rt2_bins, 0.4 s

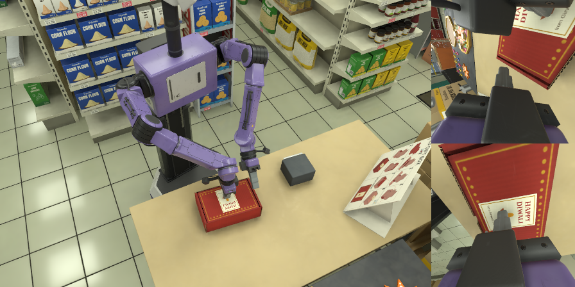R 563 -100 891, 0 0 -100, 95 -31 0, 0. L 614 14 930, 67 -22 -71, -67 21 -71, 0. Base. Camera 1180 -575 2181, -53 36 -77, 58 82 -1

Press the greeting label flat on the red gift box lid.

0 110 133 126 128 128 128 255 128 128 128 128 128 128 255 128 128 128
